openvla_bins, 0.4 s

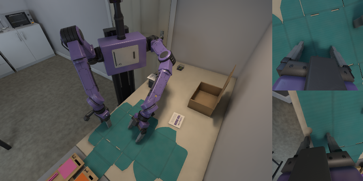R -198 211 833, 12 76 64, 80 31 -52, 60. L -12 255 767, -40 81 43, -47 -58 67, 93. Base. Camera 725, -6 -73 -68

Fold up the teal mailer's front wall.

139 121 109 128 128 128 163 128 128 128 128 128 128 255 128 128 128
